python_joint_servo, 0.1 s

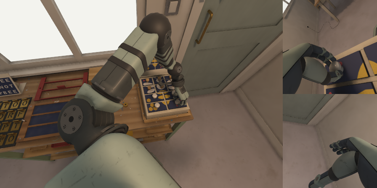R joints 153 -12 -61 123 -57 -9 -17, 429 -357 359, 0 0 -100, 100 0 0, 81, tips 13 -10 103, 18 89 104, 3 90 105, -11 90 102. L joints 114 9 -4 89 -41 -30 -89, 474 143 103, 1 0 -100, 15 99 0, 22, tips 16 -22 104, 20 -56 105, 5 -56 105, -9 -36 47. Torso joints 795. Base. Head 47 58. Camera 100 50 713, 36 38 -85, 73 -69 0
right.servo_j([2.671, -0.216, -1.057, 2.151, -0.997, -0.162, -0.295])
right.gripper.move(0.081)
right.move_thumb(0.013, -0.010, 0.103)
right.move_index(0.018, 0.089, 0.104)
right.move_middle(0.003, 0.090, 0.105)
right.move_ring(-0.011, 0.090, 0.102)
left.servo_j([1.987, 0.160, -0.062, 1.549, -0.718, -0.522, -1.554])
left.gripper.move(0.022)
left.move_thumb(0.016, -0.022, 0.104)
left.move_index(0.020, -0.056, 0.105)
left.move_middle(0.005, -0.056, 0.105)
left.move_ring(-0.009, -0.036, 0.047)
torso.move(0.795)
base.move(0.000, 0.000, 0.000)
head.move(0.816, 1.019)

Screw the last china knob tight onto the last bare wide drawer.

right.servo_j([2.670, -0.214, -1.057, 2.149, -0.997, -0.162, -0.295])
left.servo_j([1.876, 0.092, -0.062, 1.283, -0.837, -0.874, -1.723])
left.gripper.move(0.006)
left.move_thumb(0.014, -0.035, 0.100)
left.move_index(0.019, -0.051, 0.103)
left.move_middle(0.005, -0.050, 0.103)
base.move(0.000, 0.000, -0.001)
head.move(0.814, 1.018)
